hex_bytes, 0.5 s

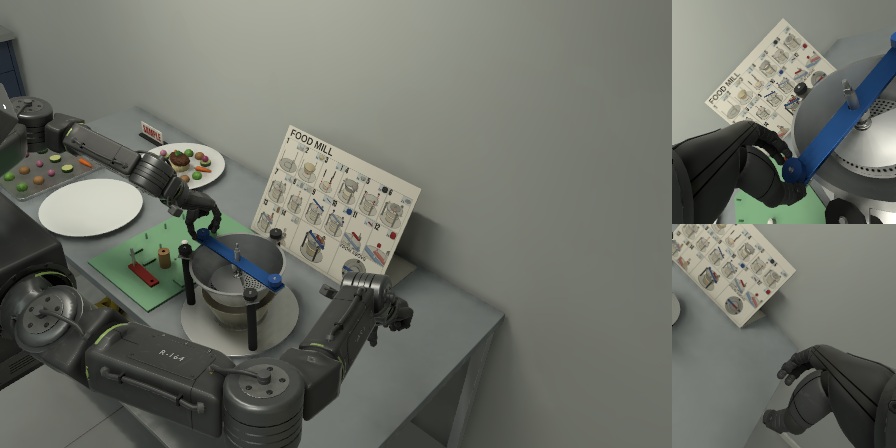R 128 851 798, 0 100 0, 59 0 81, 40, tips 13 13 104, 20 65 105, 5 66 105, -8 34 55, -18 33 50. L -251 885 1121, 0 100 0, -78 0 -63, 32, tips 15 -15 105, 20 -59 105, 5 -59 105, -8 -34 55, -18 -33 50. Base. Camera 1063, 3 60 80, 100 -5 0

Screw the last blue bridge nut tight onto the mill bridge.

8018068038008008008008008008008008008008008008008008008008008008008DD828807800800800AAB7FF7F47FA800800800800800800800800800800800800800800800
